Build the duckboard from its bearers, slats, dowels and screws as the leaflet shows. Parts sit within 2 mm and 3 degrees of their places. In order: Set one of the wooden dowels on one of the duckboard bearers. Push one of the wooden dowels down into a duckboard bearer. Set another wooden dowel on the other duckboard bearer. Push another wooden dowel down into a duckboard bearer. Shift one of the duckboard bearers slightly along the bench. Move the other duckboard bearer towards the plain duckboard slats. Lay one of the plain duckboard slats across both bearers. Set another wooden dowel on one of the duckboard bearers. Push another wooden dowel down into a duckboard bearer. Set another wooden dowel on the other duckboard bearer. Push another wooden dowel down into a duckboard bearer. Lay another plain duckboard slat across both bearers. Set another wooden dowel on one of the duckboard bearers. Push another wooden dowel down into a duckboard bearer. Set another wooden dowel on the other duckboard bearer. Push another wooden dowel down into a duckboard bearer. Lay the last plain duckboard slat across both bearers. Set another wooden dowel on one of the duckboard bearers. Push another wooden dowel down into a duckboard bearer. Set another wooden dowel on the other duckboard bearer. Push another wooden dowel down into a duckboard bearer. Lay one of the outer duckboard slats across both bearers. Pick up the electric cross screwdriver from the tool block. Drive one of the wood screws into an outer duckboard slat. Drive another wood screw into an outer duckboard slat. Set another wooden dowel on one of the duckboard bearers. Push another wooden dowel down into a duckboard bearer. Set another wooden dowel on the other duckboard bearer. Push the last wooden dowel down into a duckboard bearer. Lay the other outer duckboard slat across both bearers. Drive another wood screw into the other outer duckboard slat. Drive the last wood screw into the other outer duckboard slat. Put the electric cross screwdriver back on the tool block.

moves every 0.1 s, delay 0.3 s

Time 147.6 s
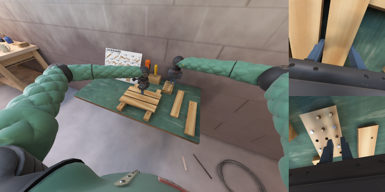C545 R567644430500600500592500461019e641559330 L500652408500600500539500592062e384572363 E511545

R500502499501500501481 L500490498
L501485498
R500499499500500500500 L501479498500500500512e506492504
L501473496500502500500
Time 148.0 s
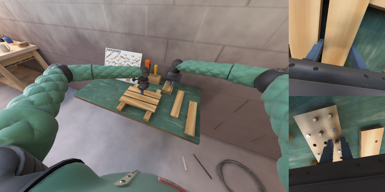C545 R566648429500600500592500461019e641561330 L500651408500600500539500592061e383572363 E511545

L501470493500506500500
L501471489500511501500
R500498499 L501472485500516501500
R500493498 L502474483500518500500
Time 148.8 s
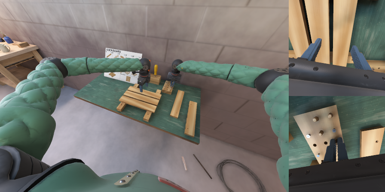C545 R566647429500600500592500461006e641560330 L500631401500600500561500579073e380561363 E511545

R480478488 L502474482499519501500
R466488480 L502474482500519501500
R457498474 L502475482500518500500
R451503471 L502474481499519500500
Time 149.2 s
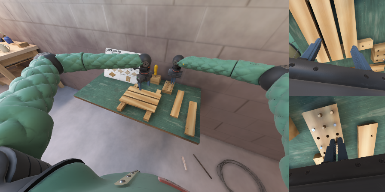C545 R562636427500600500592500461006e642555330 L501619393500600500583500556073e379556363 E511545

R452504472 L502474482499519500500e503489502
R455508474 L502474482500519500500e503489502
R463511478e485508509 L502474481500518500500e503490502
R477512485e485512509 L503475481500518500500e504491502
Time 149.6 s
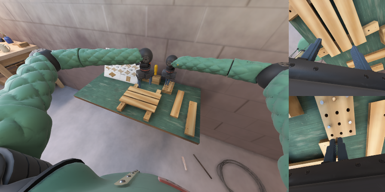C545 R543637416500600500592500461006e637556334 L502609386500600500595500532073e378551363 E511545

R489512492 L503474481500519501500
R497506497 L503473482500519501500
L503475481499518500500
L503474481499519500500
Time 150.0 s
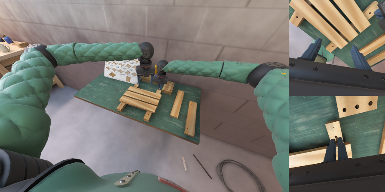C545 R532642410500600500592500461006e632559337 L503599378500600501600500505073e379546363 E511545

L502474481500519500500
L503475481500518500500
L503477483500517501500
L502486487500513501500
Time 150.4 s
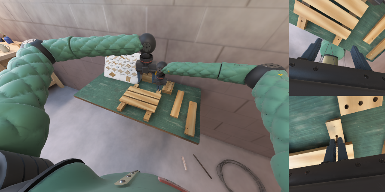C545 R532643410500600500592500461006e632559337 L504590372500600500598500480073e379542362 E511545

L502497491500508500500
hold
L501500498
hold
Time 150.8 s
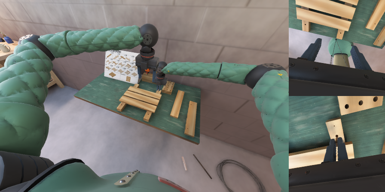C545 R532643410500600500592500461006e632559337 L504583366499600501592501460073e380539363 E511545

hold
R500504499
R500509499
R500511499
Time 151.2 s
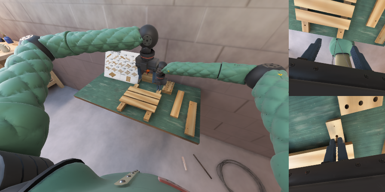C545 R532643410500600500592500461006e632559337 L504583366500600500591501458073e380540363 E511545

R501510499
R501510499
R501508499
R501507499
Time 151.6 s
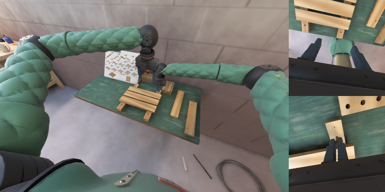C545 R532647410500600500592500461006e631561337 L504583366500600500591501458073e380540363 E511545

hold
hold
R501502499
R501499498500500500510
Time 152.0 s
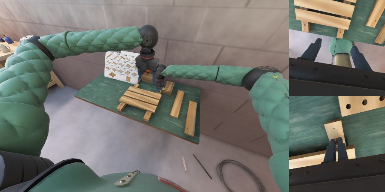C545 R532649411500600500592500461006e631562338 L504583366500600501591501458073e380540363 E511545

R501498498500500500509
hold
hold
hold
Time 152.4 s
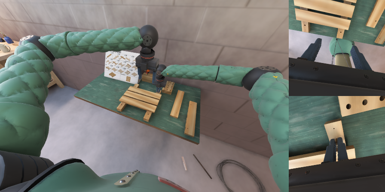C545 R532649410500600500592500461016e631562337 L504583366500600500591501458073e380540363 E511545

R500494499
R500490499
R500488499
R501489499
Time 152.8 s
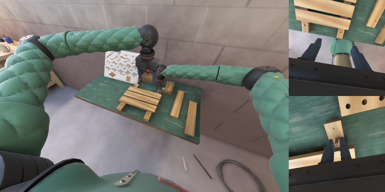C545 R532648410500600500592500461015e631562337 L504583366500600500591501458073e380540363 E511545

hold
R501497498
R500499498500500500485
hold
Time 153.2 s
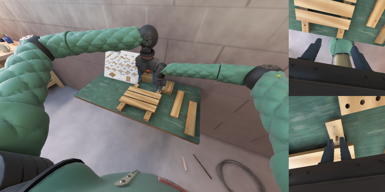C545 R532644410500600500592500461015e632560337 L504583366500600500591501458073e380540363 E511545

hold
hold
R501499499
R501505499
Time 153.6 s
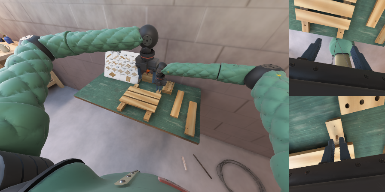C545 R532644410500600500592500461000e632560337 L504583366500600500591501458073e380540363 E511545

R501511498
R502515498
R502517498
R502520497500500500500
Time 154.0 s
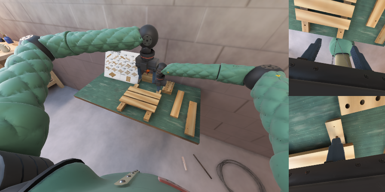C545 R532646410500600500592500461000e632561337 L504583366500600500591501458073e380540363 E511545

R503521497
R503523497
R503523496
R503522496
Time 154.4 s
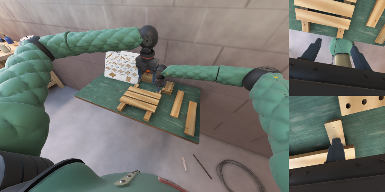C545 R532649411499600502592501461000e632563338 L504583367500600501591501458073e380540364 E511545

hold
hold
R502509498
R501499499
R501495499
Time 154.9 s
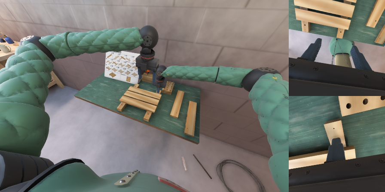C545 R532650411499600502592501461000e632564338 L505584367500600500591501458073e380540365 E511545

R501491499500500500519e497497502
R504483501e498492502
R509477506 L500497496500500500500e501498500
R520481516 Le503500501
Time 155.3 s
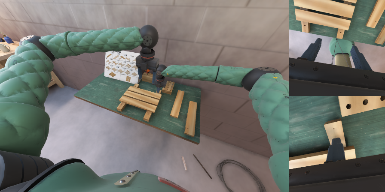C545 R532649410500600500592500461000e631562336 L504583366500600500591500458073e380539363 E511545

R529489526
R535494532
R538496534
R539494535
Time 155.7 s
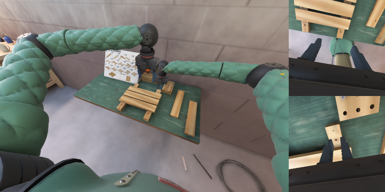C545 R538641415500600500592500461019e634558336 L504583366500600500591500458073e380538363 E511545

R537494533
R532495528
R527496524
R518501516
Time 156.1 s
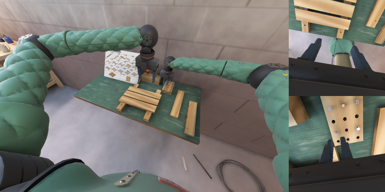C545 R553640430499600500592500461019e634558335 L504583366500600500591500458073e379539362 E511545

R509506507
R503505501
hold
hold
